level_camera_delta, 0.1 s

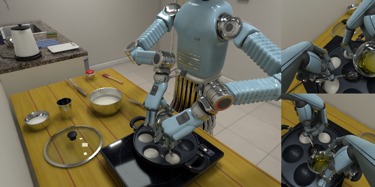R 98 522 655, 52 85 12, -62 47 -62, 83, tips 16 35 127, 27 137 127, 7 132 127, -10 65 58, -22 62 51. L 106 522 537, 16 96 24, 96 -21 21, 5, tips 16 -71 127, 25 -93 127, 7 -93 127, -9 -63 67, -21 -61 59. Camera 1458, 0 52 86, 100 0 0

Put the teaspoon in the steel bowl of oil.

R500500500500500500485t501510502i499490500m500492499r500500500l501500500 L500500500500500500501t500501500i501501500m500499501r500500499l501500501
